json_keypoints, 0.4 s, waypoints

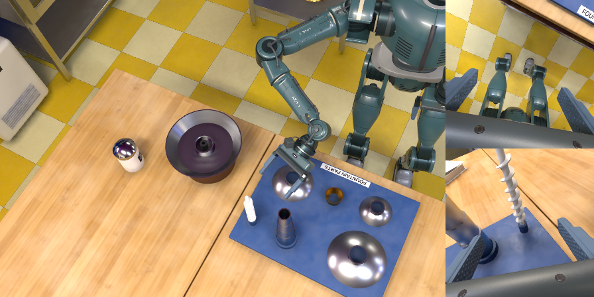R 620 -352 157, 75 -47 -47, -54 -84 0, 100. L 347 62 248, 0 0 -100, 0 -100 0, 110. Base. Camera 1182 -145 1539, -40 -26 -88, -30 94 -14
{"right": {"points": [530.6, -295.3, 213.2, 652.3, -301.3, 156.9, 587.9, -402.9, 157.0]}, "left": {"points": [346.9, 61.6, 367.9, 347.0, -3.4, 247.9, 346.9, 126.6, 247.8]}, "base": [0.0, 0.0, 0.000]}

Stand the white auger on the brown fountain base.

{"right": {"points": [591.3, -328.1, 157.7, 699.2, -355.8, 101.3, 662.0, -414.3, 101.4]}, "left": {"points": [347.1, 61.5, 367.8, 347.2, -3.5, 247.8, 347.1, 126.5, 247.8]}, "base": [0.0, -0.1, 0.000]}
